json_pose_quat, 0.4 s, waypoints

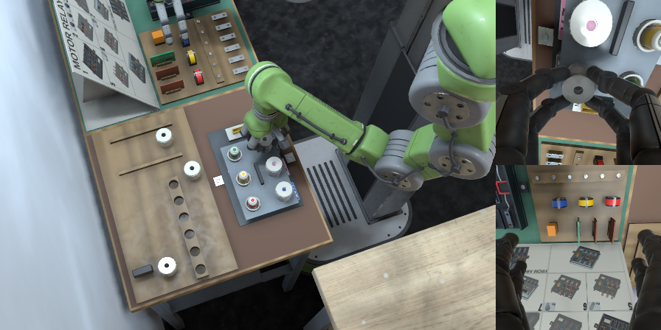R 415 -331 208, 0 0 -100, 0 100 0, 126, tips 18 -74 147, 18 74 147, -18 74 147, -18 -74 147. L 287 -11 71, 0 0 -100, 99 14 0, 16, tips 19 16 146, 18 -17 145, -18 -16 145, -18 15 145. Base. Camera 513 488 1261, -13 -35 -93, -94 33 1
{"right": {"position": [0.415, -0.331, 0.208], "rotation": [0.002, 0.000, 1.000, -0.001], "gripper": 0.126, "thumb": [0.018, -0.074, 0.147], "index": [0.018, 0.074, 0.147], "middle": [-0.018, 0.074, 0.147], "ring": [-0.018, -0.074, 0.147]}, "left": {"position": [0.287, -0.011, 0.071], "rotation": [0.002, -0.654, -0.757, 0.000], "gripper": 0.016, "thumb": [0.019, 0.016, 0.146], "index": [0.018, -0.017, 0.145], "middle": [-0.018, -0.016, 0.145], "ring": [-0.018, 0.015, 0.145]}, "base": [0.000, 0.000, 0.000]}

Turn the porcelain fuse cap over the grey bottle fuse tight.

{"right": {"rotation": [0.002, 0.000, 1.000, -0.002]}, "left": {"rotation": [0.004, -0.923, -0.384, 0.000], "gripper": 0.002, "thumb": [0.019, 0.005, 0.141], "index": [0.018, 0.000, 0.139], "middle": [-0.018, 0.000, 0.139], "ring": [-0.018, -0.001, 0.139]}}
